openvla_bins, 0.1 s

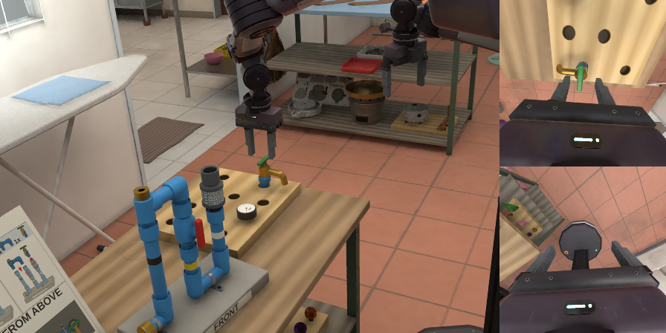R 414 -214 1612, 9 89 45, 86 -30 42, 110. L 30 -37 1534, 8 89 46, -87 -16 47, 48. Base. Camera 1588, -8 -89 -45

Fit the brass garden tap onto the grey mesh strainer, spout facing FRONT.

128 128 128 128 128 128 255 128 131 129 128 128 128 111 128 128 128
